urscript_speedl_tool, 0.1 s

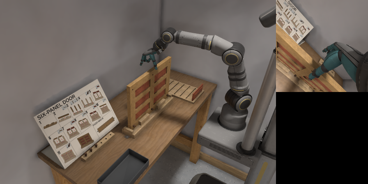R 54 618 1161, -1 100 -5, -84 2 54, 59, tips 13 -11 103, 13 86 105, 5 37 63. Base. Camera 979, 0 56 83, 100 0 0

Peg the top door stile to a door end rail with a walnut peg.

speedl(in_tool([0.000, 0.000, 0.000, 0.00, 0.00, 0.00]), a=5)
rq_move(66)
set_thumb([0.000, 0.000, 0.000])
set_index([0.000, 0.000, 0.000])
set_middle([0.000, 0.000, 0.000])
set_base([-0.020, 0.196, 0.00])
